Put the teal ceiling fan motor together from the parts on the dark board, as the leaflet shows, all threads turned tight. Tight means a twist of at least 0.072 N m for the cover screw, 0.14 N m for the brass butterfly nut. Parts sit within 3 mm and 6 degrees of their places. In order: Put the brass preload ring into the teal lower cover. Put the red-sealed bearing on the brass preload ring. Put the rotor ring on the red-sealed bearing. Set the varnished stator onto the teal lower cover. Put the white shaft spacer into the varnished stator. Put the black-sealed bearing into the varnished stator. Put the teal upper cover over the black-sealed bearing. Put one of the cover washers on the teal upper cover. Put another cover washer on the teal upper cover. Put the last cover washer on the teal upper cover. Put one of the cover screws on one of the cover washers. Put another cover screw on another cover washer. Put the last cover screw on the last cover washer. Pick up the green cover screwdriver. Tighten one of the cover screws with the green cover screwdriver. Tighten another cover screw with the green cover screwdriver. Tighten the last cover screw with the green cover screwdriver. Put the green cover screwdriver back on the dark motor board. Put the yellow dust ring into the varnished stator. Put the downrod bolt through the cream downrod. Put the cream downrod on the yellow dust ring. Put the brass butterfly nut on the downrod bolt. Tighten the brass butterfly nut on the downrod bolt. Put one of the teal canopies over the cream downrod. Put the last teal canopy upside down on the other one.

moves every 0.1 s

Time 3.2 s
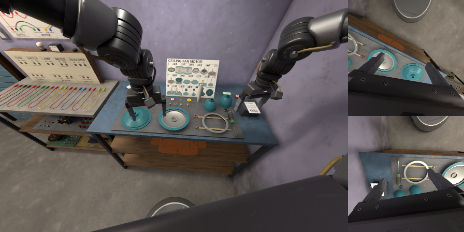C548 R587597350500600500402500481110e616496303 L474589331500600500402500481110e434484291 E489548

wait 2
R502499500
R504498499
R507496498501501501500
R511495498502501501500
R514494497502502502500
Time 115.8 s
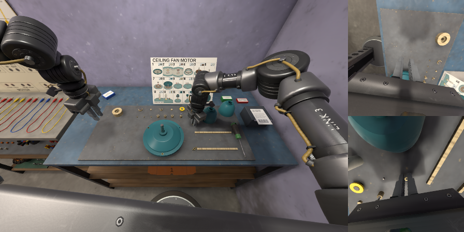C550 R529643356500600500550500413009e573543325 L418597332500600501518499598014e368513299 E506550

hold
hold
R498491499
R494482496
R480476489
R466479480
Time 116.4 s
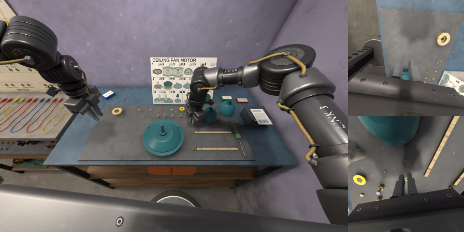C550 R525637353500600500550500413009e572540324 L418597332500600501518499598014e368513299 E506550

R456481474
R455483474
R462486478e473488498
R472489483e479491498
R485494490
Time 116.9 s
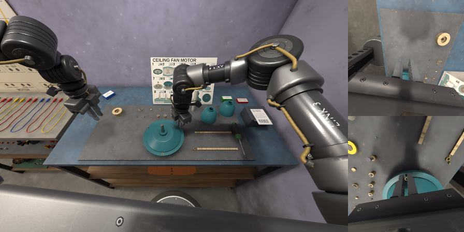C550 R507630343500600500550500413009e560535324 L418597332500600501518499598014e368513299 E506550

hold
hold
hold
hold
hold
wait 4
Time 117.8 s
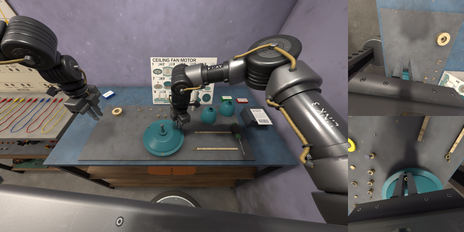C550 R506630342500600500550500413009e559535324 L418597332500600501518499598014e368513299 E506550

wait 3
R504505503
R507510505
R506512504
R504510502
R501506501
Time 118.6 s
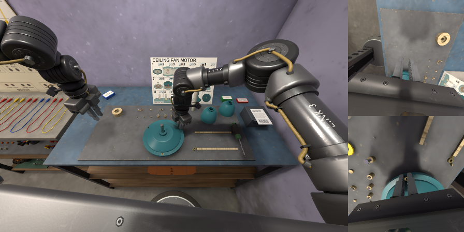C550 R508634344500600500550500413009e560538324 L418597332500600501518499598014e368513299 E506550

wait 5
R501500500
hold
hold
hold
R500500500500500500505
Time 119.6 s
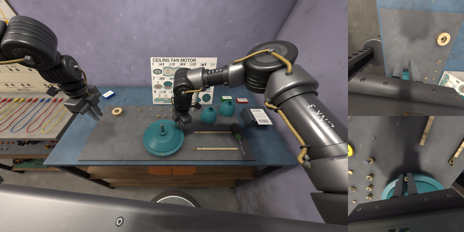C550 R508634344500600500550500413009e560538324 L418597332500600501518499598014e368513299 E506550

hold
hold
hold
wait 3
R505492499500498500536 L510506507500502500500
R513485499500495500500 L521512514500503500500
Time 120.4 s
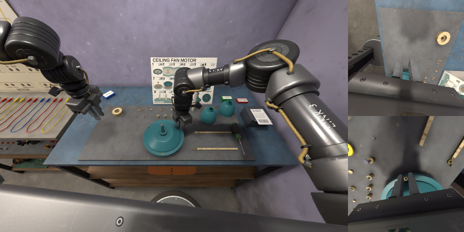C550 R510632344500600500551500414014e561538325 L420598333500600501519499598014e369513300 E506550

R531486499500489500500 L535520524500506500500
R548494498500483500500 L544525530500508500500
R559499497500479500500e552488494 L549528534500509500500e548508543
R561500496500477500500e553488491 L550529534500509500500e550511540
R561500496500477500500e553489488 L549529534500509499500e552514537
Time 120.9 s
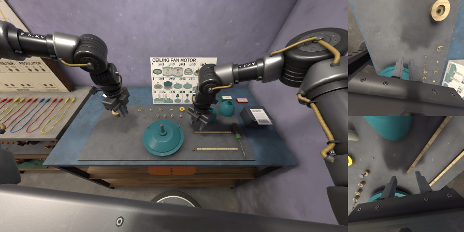C550 R533630342500600501575500434050e580531322 L440611348500600500532500595014e388516319 E506550

R561499496500477500500e552490485 L549530533500509499500
R561499496499477500500 L549529534501508499500
R561499496499477500500 L549529534501508500500
R561500496500478500500 L549529534501509500500
R561500496500478500500 L547529533501509500500
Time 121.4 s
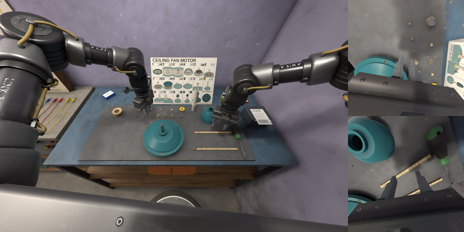C550 R563630341499600500594501466050e605528313 L464625364500600499545501589014e415526333 E506550

R560499496500478500500e545503475 L538526526501507500500
R557499497500478499500e541505475 L526521518501504500500
R548499497500481499500e536509477 L512513509
R536500497500486499500e527509482 L504505504501501499500
R520500498500492500500
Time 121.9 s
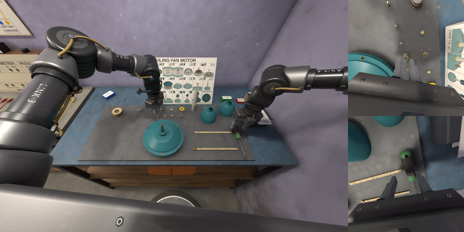C550 R586630339500600500600500496050e623531302 L473633370500600500550500587014e429534337 E506550

hold
hold
hold
R500499500
hold
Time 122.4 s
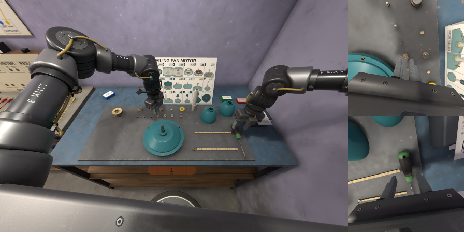C550 R587630339500600500600500497050e625531301 L473633370500600500550499586014e429534337 E506550

hold
R500500500
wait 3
L500507500
L500513500
L500516500
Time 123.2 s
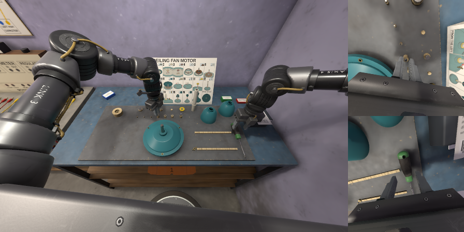C550 R587630339500600500600500497050e625531301 L473636370500600500550500586014e429536337 E506550

L500513500
L500508500
L500503500
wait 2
L500500500500500500485
hold
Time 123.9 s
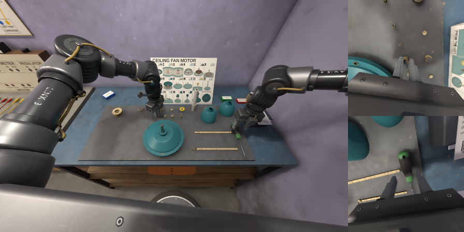C550 R587630339500600500600500497050e625531301 L473639370500600500550499586014e430539338 E506550

hold
hold
hold
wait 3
L500488499
L499476495
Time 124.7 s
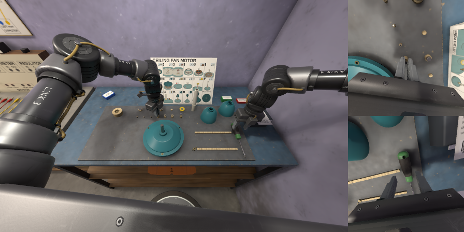C550 R587630339500600500600500497050e625531301 L473638370500600500550500586008e430538337 E506550

L493471479e483474494
L487478461e472476492
L482486448e466482491
L481491444
L483495452
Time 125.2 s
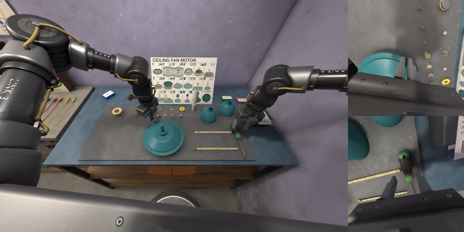C550 R587629339500600500600500497050e625531301 L467627350500600501550499586008e417528334 E506550

L488497463
L493499479
L497500491
hold
hold
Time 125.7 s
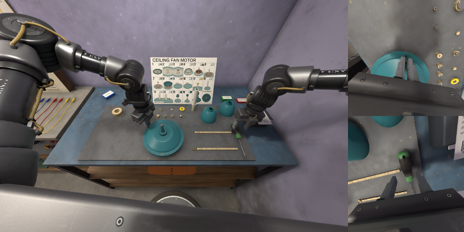C550 R587629339500600500600500497050e625531301 L464627343500600500550499586008e412527332 E506550

hold
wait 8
L498503501
L496506502
L496508502
L498506502
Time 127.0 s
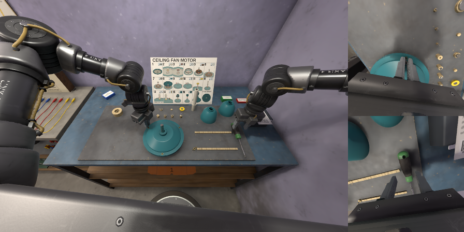C550 R587629339500600500600500497050e625531301 L463629343500600500550500586008e411528333 E506550

L499505501
L500505500
hold
hold
hold
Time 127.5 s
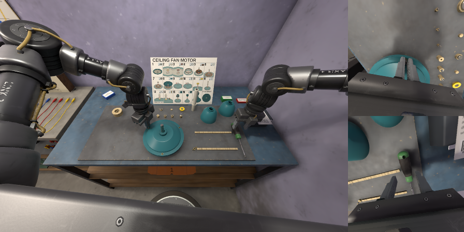C550 R587629339500600500600500497050e625531301 L463631343500600500550500586008e411530333 E506550

L500503500
L500506500
L500506500
hold
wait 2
L500500499500500500510
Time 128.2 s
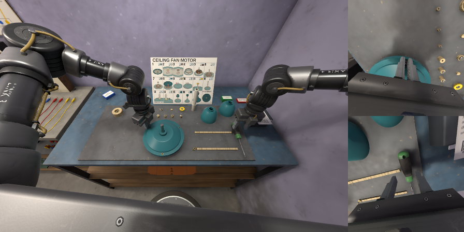C550 R587629339500600500600500497050e625531301 L463633344500600500550500586008e411531333 E506550

L500500499500500500506
hold
hold
hold
hold
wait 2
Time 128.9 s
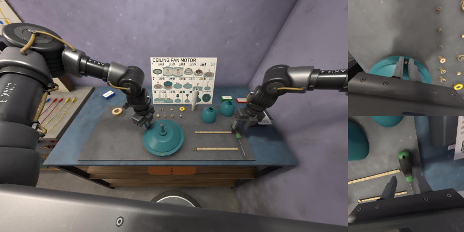C550 R587629339500600500600500497050e625531301 L463633343500600500550500586014e411531333 E506550

L502488502500502500500
L505479506500507500500
L516480518500521500500e519482500
L526491529500535501500e535490505
L534499538500544501500e545495507
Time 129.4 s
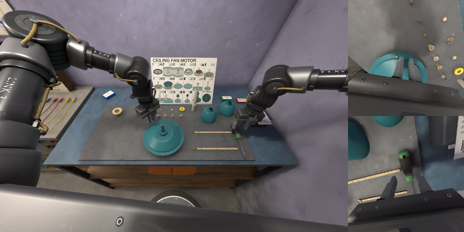C550 R587629339500600500600500497050e625531301 L470627352500600500575500566014e418526334 E506550

L536502540500546500500e547499506
L534503539500546500500e549501504
L532503537500545500500e546506503
L524511527501534500500e533517504
L515518517501521499500
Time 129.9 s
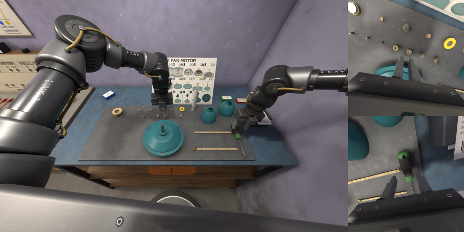C550 R587630339500600500600500497050e625531301 L484630368499600500600501505014e439529336 E506550

L506516507500509499500
hold
L500501500
L500500499501500500500
hold
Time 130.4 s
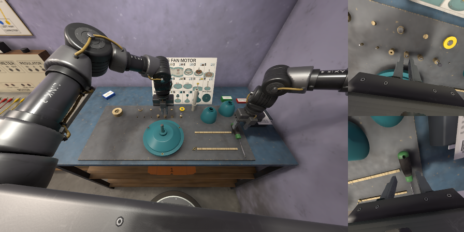C550 R587630339500600500600500497050e625531301 L485633369500600500600500500014e441532337 E506550

hold
hold
hold
hold
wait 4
L500506500
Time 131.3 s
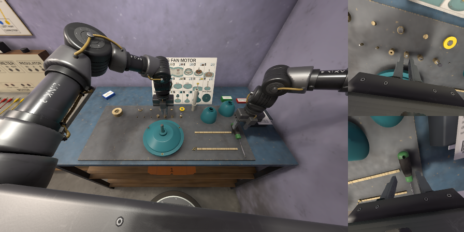C550 R587630339500600500600500497050e625531301 L485633369500600500600500500014e441532336 E506550

L500512500
L501516500
L500514500
L500509500e500511502
hold
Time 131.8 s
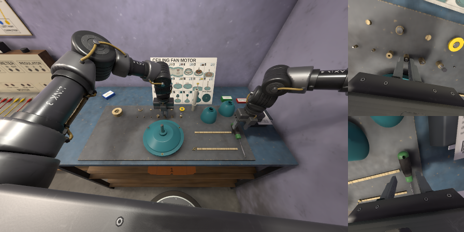C550 R587630339500600500600500497050e625531301 L485639369500600500600500500014e442537337 E506550

hold
hold
L500500500500500500486
hold
hold
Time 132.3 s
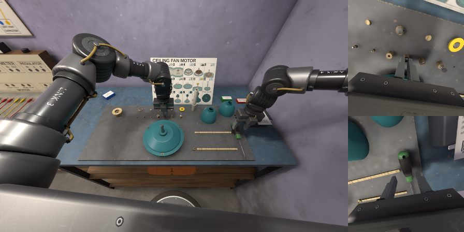C550 R587630339500600500600500497050e625531301 L485639369500600500600500500008e441538337 E506550

hold
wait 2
L500487499
L499472497
L495457488
L489454476
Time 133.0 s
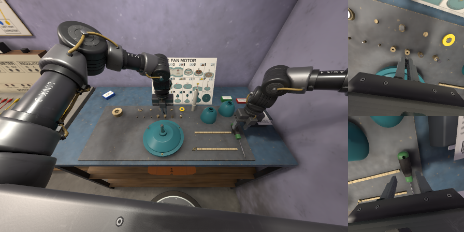C550 R587630339500600500600500497050e625531301 L485630367500600500600500500008e439531336 E506550

L481465460
L476479448e462476491
L477490440e466482491
L482493437
L492495434
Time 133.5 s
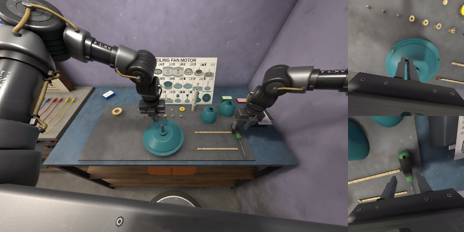C550 R587629339500600500600500497050e625531301 L475619340500600501600500500008e423520332 E506550

L501495434
L512495435
L520497437e535491500
L524505441e547497502
L524514447e553507503
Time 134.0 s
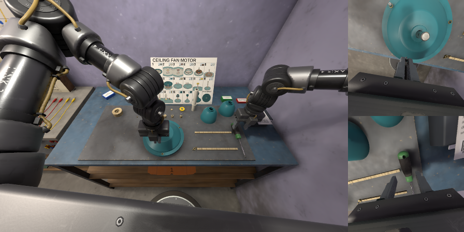C550 R587630339500600500600500497050e625531301 L482618311500600501600500500008e432516332 E506550

L517524463e543520506
L509528481e527526507
L502521493e512520505
hold
hold
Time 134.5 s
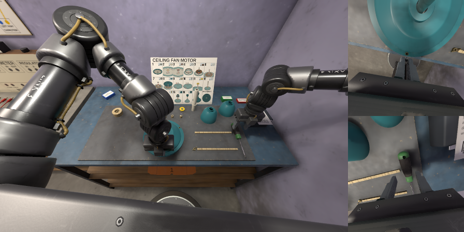C550 R587630339500600500600500497050e625531300 L485627303500600500600500500008e445524334 E506550

hold
hold
hold
hold
hold
L500500500
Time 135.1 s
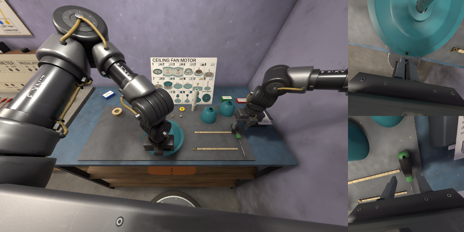C550 R587630339500600500600500497050e625531301 L485627303500600500600500500008e445524334 E506550

hold
hold
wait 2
L500504502
L500507505
L500508505
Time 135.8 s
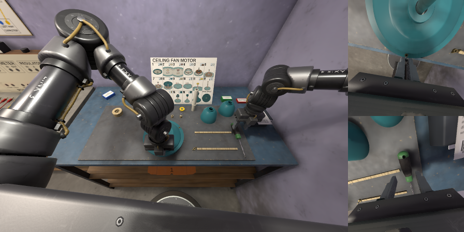C550 R587630339500600500600500497050e625531301 L485629304500600500600500500008e445526335 E506550

L500506503
L500505501
L500505500
hold
hold
